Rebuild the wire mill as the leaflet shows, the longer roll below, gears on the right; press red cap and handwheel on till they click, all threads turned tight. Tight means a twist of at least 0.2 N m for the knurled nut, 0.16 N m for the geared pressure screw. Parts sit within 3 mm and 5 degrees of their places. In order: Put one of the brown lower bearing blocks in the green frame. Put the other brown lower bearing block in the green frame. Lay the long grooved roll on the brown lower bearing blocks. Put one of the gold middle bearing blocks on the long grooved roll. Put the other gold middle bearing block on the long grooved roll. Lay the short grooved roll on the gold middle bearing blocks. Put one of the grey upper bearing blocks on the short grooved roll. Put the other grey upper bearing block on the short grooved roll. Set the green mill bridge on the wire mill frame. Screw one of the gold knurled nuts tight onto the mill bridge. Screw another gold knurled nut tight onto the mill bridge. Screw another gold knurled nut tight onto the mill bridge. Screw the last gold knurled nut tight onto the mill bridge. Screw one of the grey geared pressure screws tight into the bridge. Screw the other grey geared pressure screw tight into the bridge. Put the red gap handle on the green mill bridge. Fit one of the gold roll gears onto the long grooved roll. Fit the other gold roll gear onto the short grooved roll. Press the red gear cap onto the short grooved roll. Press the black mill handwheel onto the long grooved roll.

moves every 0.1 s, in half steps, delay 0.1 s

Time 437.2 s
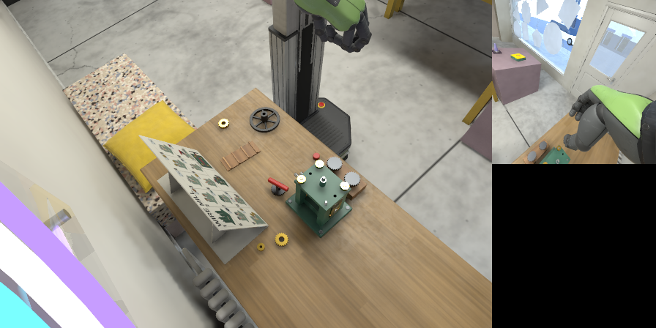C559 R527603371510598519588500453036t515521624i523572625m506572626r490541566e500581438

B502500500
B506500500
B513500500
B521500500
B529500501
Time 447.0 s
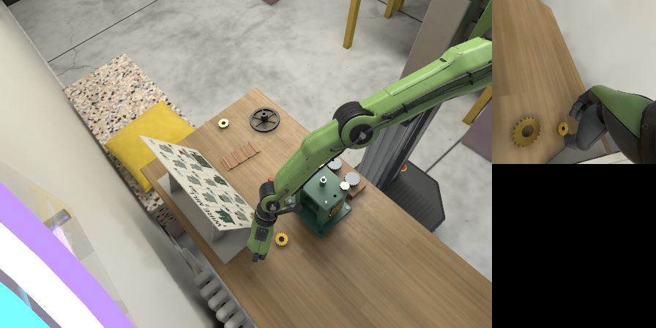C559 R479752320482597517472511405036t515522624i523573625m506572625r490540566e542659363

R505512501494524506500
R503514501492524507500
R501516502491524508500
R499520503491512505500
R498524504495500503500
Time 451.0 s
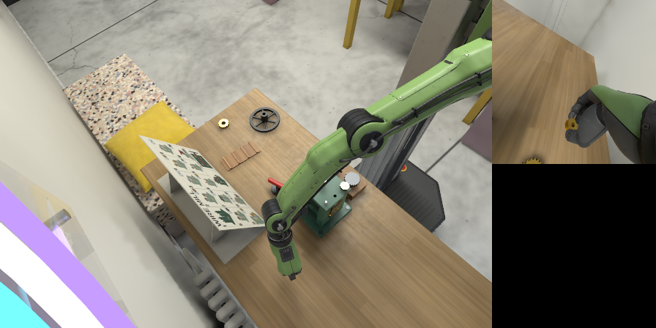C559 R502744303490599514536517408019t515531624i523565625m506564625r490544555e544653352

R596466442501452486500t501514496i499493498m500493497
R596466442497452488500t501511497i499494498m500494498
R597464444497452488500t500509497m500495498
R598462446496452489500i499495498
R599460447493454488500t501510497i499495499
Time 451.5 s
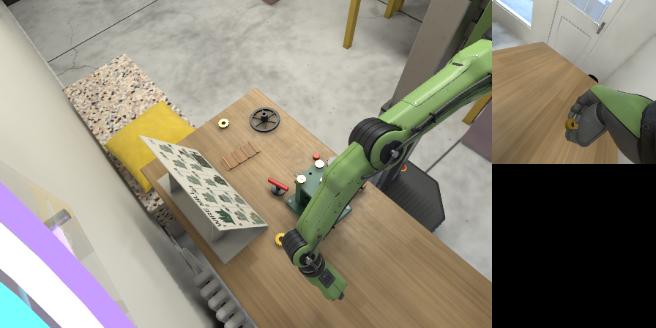C559 R527735287496599511574510434018t515531624i524565625m507564625r490544555e548646340

R598460450491454489500t501509497i499496499
R599458452492454491500
R598456454491454492500t501509498
R598454454489456493500
R599454456487456494500t501511497i499495498
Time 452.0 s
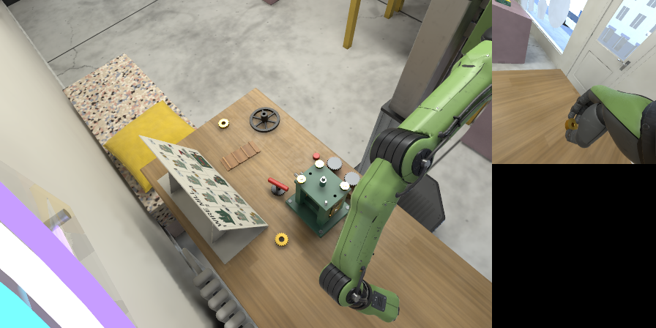C559 R554724273502600503596499471019t515531623i524565625m507564625r490544555e556638328

R599452459485456495500t501512497i499494499
R597450460484458496500t501514496m499494498
R597448460482458497500i499493498m499493497
R596448463481458499500t501515495i499491497m500492497
R594450466481460499500
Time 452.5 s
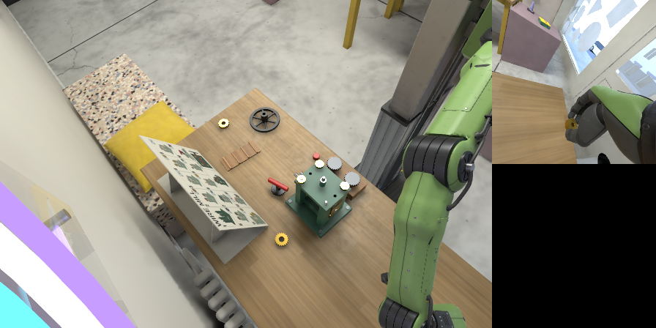C559 R580712260507599491599494512018t515531624i524565626m506564625r490544555e566628317

R574458476486470499500
R548472486490480499500
R522486494495490499500
Rt501510498i499494499m499494499
hold
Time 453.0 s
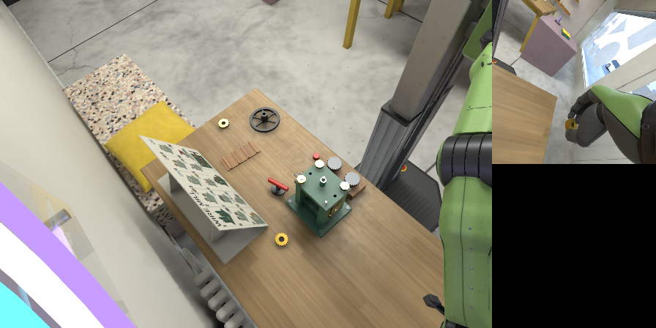C559 R597702254510598481593497536018t515531624i524564625m507563624r490544555e574620312

Rm500494498
Rt501511497
hold
R501500502
hold
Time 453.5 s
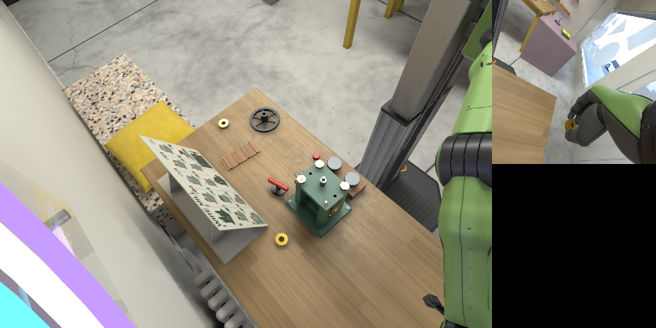C559 R597702254511598481593497536018t515530624i524564626m507563625r490544555e574620312

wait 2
R501508502e500508500
R500520500e500520500
R500524500e500526500
R502516499e500520500
R502506499
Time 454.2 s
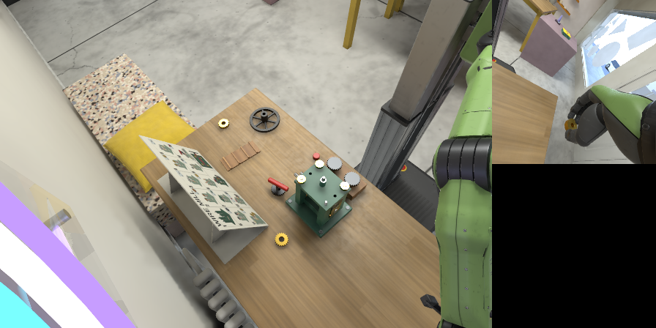C559 R597706254511598481593497536018t515530624i524564626m507563625r490544555e574624312

hold
hold
B500500498
B500500494
B500500492
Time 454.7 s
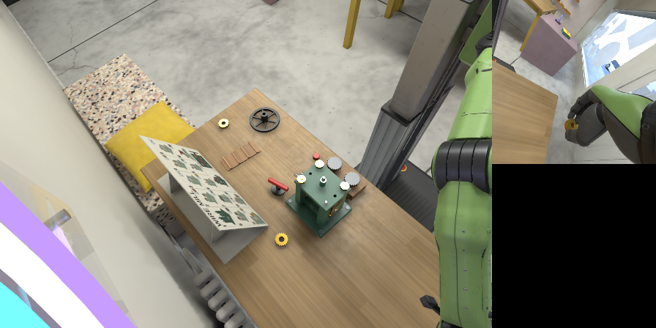C559 R597707254510598481593497536018t515530624i524564626m507563625r490544555e574625313

B499500495
B494500499
B485500501
B475500501
B466500500
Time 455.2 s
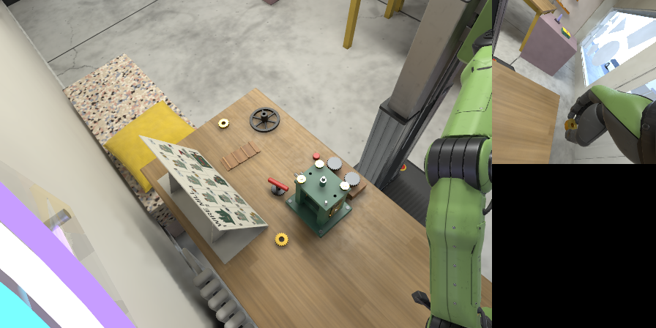C559 R593707256510598481594497535018t515530624i524564626m507563625r490544555e571625316

B458500500
B450500500
B443500500
B438500500
B435500501
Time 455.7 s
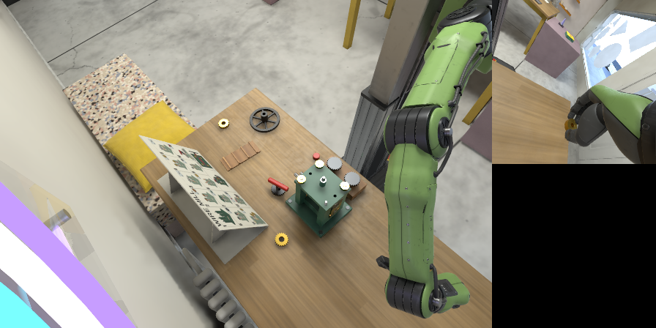C559 R578707275510598481594497535018t515530624i524564626m507563625r490544555e556625334

Rt502512496 B432500501
B430500500
B430500500
B431500500
B433500500
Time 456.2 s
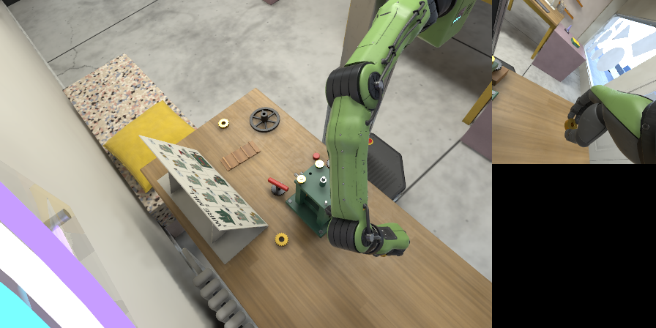C559 R553707307510598481594497535018t516531624i524564626m507563625r490544555e529625368

B438500500
B443500501
B449500501
B457500500
B465500500
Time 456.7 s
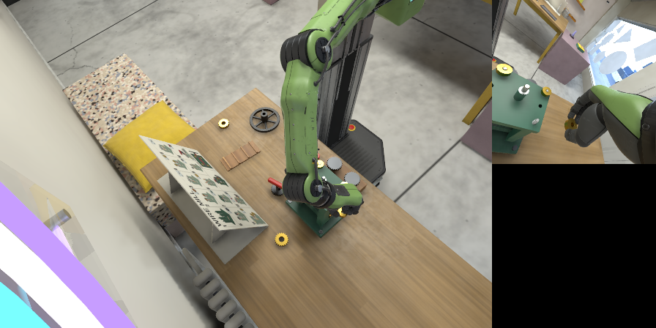C559 R535707329510598481594497535018t516531624i524564626m507563625r490544555e513625388

B474500500
B483500500
hold
Rt500511497
hold
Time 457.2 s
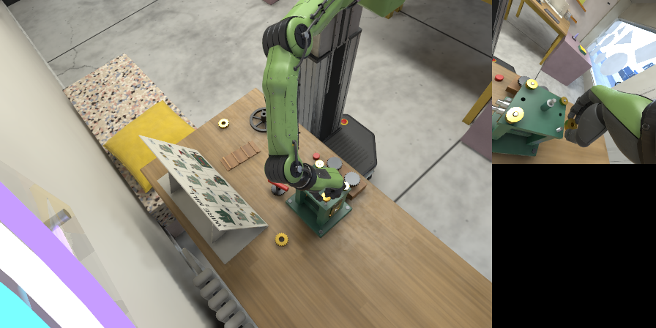C559 R527707339511598481594497535018t516531624i524564626m507563625r490544555e505625397

hold
hold
hold
hold
hold
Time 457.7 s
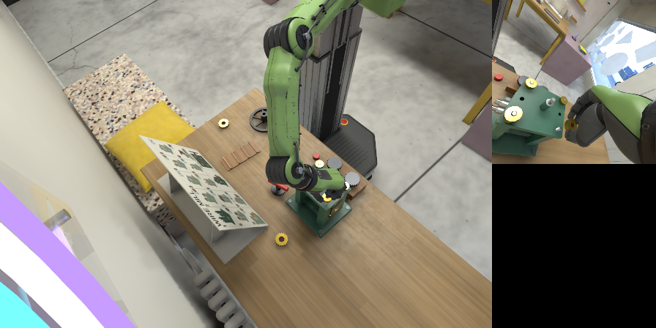C559 R528707339510598481594497535018t516530624i524564626m507563625r490544555e506625397

hold
hold
hold
hold
hold
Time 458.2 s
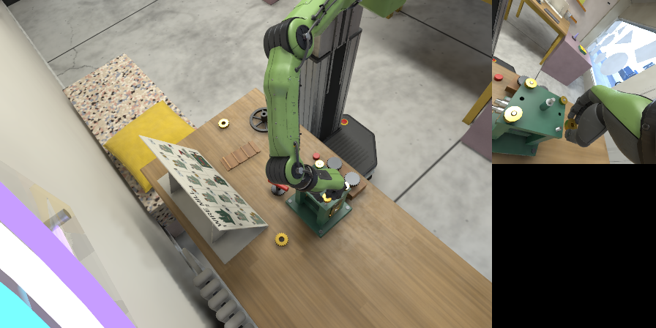C559 R528707339510598481594497535018t516530624i524564626m507563625r490544555e506625397

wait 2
R503506501503506501500
R505512501503514501500
R505516501503516501500
R504514500503516501500
R503512501503512501500
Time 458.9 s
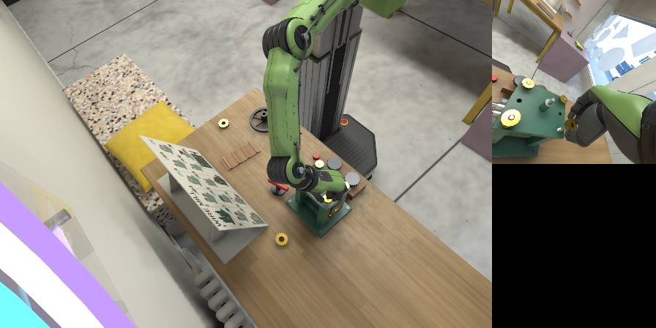C559 R528709339508598482596497528018t516530624i524564626m507563625r490544555e505625398

R502508499501508502500
R500508500500506500500
R500508500500506500500
hold
hold
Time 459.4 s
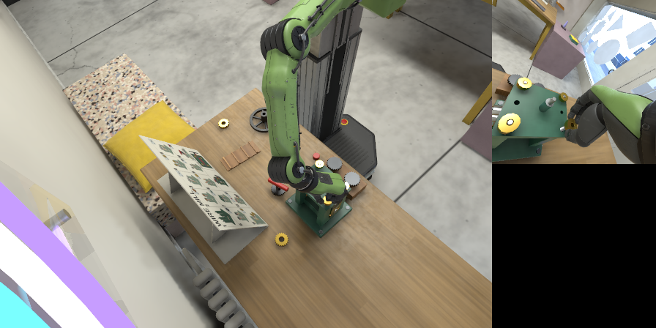C559 R529712339506598483598497519018t516530624i524564626m507563625r490544555e504626398

hold
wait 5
R503502501500502500500
hold
R500502500500504500500
R498504501
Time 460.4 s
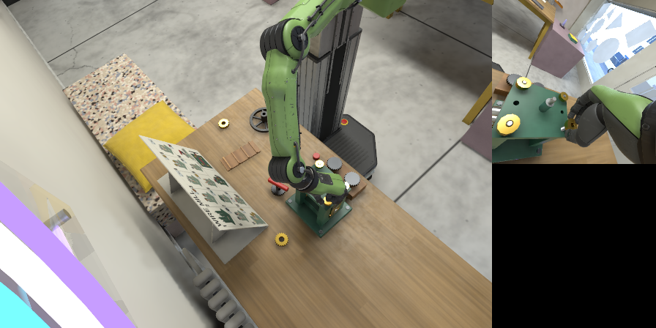C559 R529713339506598483598497518018t516530624i524564626m507563625r490544555e503626398

R501506502500504500500
R501508502500506500500
R501510502500506500500t500513497i498493498
R500500500500498500500t501514496i498492497m500493497
Rt502515496
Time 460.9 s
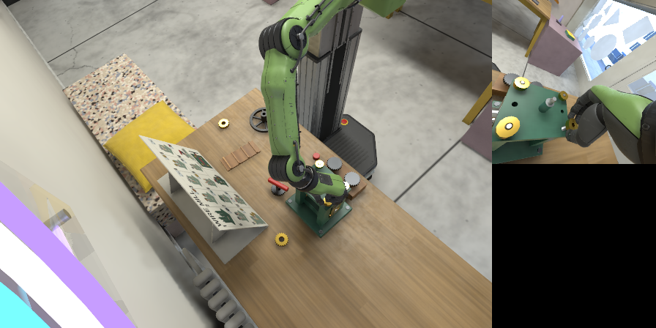C559 R529713339506598482599497514018t514531624i523564625m507563625r490544555e503626399

hold
Ri499493498m499493497
hold
hold
R500496500500498500500
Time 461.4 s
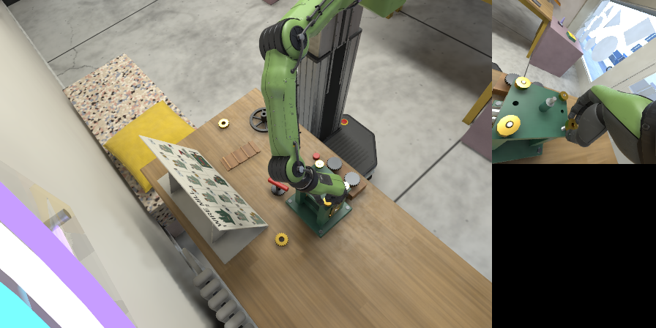C559 R529713339506598483599497516018t514531624i523564625m506563625r490544555e503626399

R498494501501494502500
R499494503t502511497i499494499m500495498
R499496503500498500500
hold
R500500500i499494498
